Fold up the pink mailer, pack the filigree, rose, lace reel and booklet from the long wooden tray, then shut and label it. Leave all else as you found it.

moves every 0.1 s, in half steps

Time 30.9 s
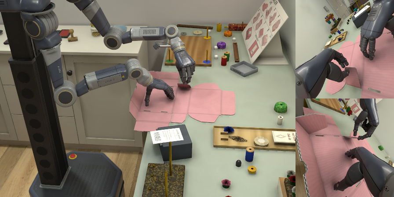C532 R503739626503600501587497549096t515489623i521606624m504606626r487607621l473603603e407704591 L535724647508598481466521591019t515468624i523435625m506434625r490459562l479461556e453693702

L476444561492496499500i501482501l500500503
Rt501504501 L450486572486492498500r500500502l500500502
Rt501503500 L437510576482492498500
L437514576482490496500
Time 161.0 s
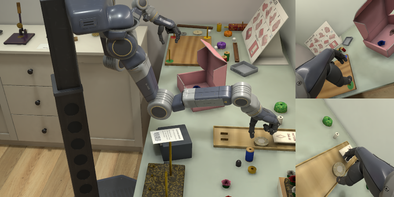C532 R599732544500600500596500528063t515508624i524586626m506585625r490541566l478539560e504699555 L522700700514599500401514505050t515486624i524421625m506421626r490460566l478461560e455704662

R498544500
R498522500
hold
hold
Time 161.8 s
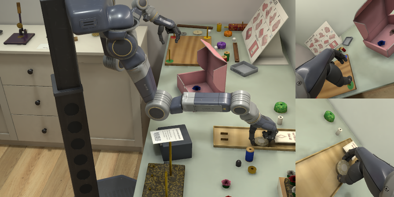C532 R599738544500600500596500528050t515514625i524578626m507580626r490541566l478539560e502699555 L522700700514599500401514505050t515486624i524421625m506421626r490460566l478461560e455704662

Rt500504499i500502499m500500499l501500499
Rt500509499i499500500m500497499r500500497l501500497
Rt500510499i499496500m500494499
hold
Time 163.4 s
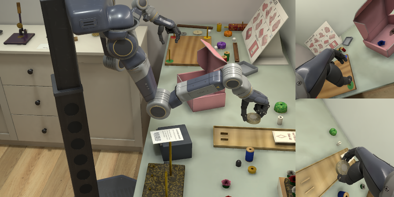C532 R590712550501600500593499537049t515515625i524578625m507580625r490542556l478541551e503699556 L522700700514599500401514505050t515486624i524421625m506421626r490460566l478461560e455704662

hold
R500502498502498502500
hold
R498498500500500500500
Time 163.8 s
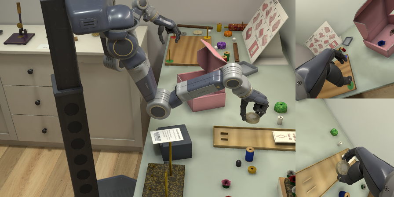C532 R590712550500600500593500538049t515515625i524578625m507580625r490542556l478541551e503699556 L522700700514599500401514505050t515486624i524421625m506421626r490460566l478461560e455704662

R491498505
R462498531500494500500
R430496557500490500500
R416496571500488500500
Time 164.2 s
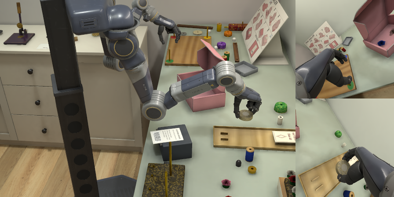C532 R582712556500600500591500541049t515515625i524578625m507580625r490542556l478541551e496702557 L522700700514599500401514505050t515486624i524421625m506421626r490460566l478461560e455704662

R414496573500486500500
R414496573500486500500
R416496571502486500500
R419496574502486502500
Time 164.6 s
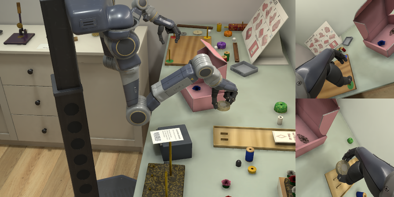C532 R563711573501600500587499550049t515515625i524578625m507580625r490542556l478541551e480705555 L522700701514599499401514505050t515486624i524421625m506421626r490460566l478461560e455704662

R425498579500486502500
R434500586500486500500
R445500594502486500500
R454500599502488500500
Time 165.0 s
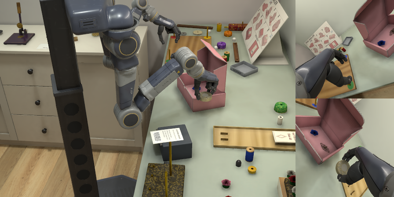C532 R549711592500600500581500559049t515515625i524578625m507580625r490542556l478541551e472706552 L522700701514599500401514505050t515486624i524421625m506421626r490460566l478461560e455704662

R460502602500488500500
R470506605500486500500
R482508607502486500500t501513498i500497500r500501499
R496512606502486500500
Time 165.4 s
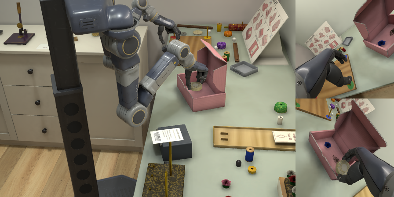C532 R543712615500600500575500566049t515515625i524578625m507580625r490542556l478541551e477705555 L522700701514599500401514505050t515486624i524421625m506421626r490460566l478461560e455704662

R509520602500486500500
R519540585500490500500
R524564564502494500500
R522580533
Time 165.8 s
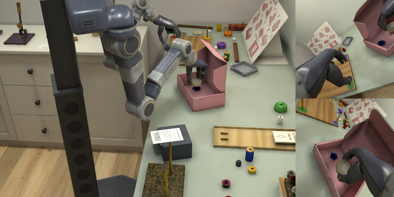C532 R547721634500600499569501572049t516516624i524579625m507580626r490543556l478541551e485704562 L522700701514599499401514505050t515486624i524421625m506421626r490460566l478461560e455704662

R517584510502498498500
R508570499
R503548496t500509499m499494499
R501524496t500503500i500499500m500498500
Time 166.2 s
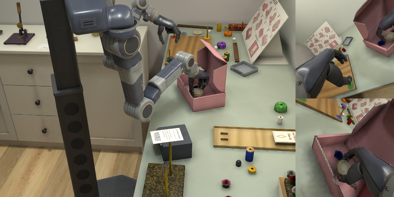C532 R549736636500600500569500573049t516516624i524579625m507580626r490543556l478541551e483704559 L522700701514599499401514505050t515486624i524421625m506421626r490460566l478461560e455704662

R499506496t500499500i500501500m500501500
Rt500498500i500502500m500502500
Rt500497500i500504500m500503500
Rm500503500
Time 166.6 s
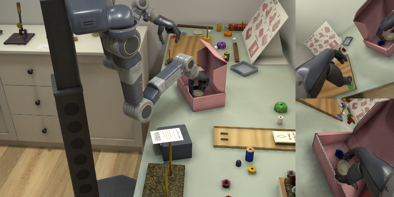C532 R549737636500600500569500573053t515513624i524581625m506583626r490543556l478541551e482705559 L522700701514599499401514505050t515486624i524421625m506421626r490460566l478461560e455704662

Rt500497500m500502500r500500501l500500501
Rm500499500r500500503l500500503
Rt500499500r500499504l500499503
Rr500498507l501498505
